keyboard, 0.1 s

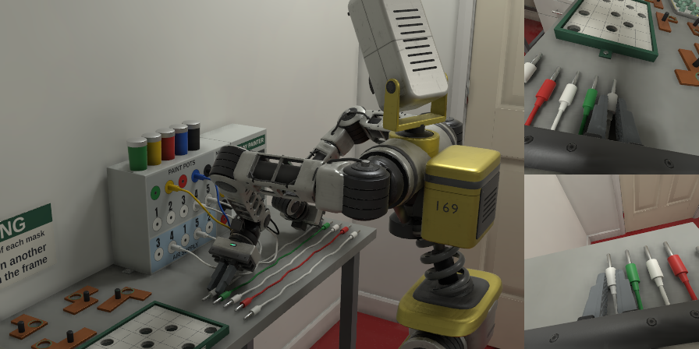R 149 741 1843, 43 57 70, 85 0 -53, 13. L -110 740 1440, -44 57 -69, -85 0 53, 12. Base. Camera 756, 0 31 95, 100 0 0

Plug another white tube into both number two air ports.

R> d2 r13 s1 q1 x13 L> d2 r12 s1 x12
